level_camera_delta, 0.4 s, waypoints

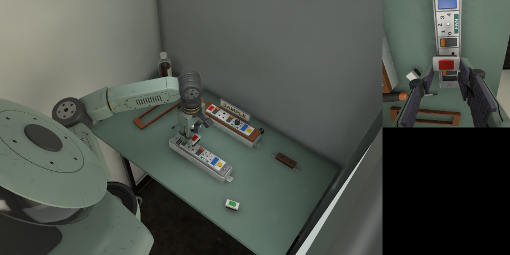R -12 1017 735, 0 100 -1, -66 0 -75, 41. Base. Camera 1130, -1 80 60, 100 1 0

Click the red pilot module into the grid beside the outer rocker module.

R450511531501494501489 B500500500
